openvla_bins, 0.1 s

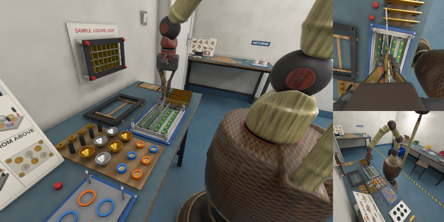R -4 -88 723, -6 84 54, 99 13 -9, 2. Base. Camera 412, 7 -86 -50

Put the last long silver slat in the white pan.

132 139 117 128 139 135 0 128 128 128
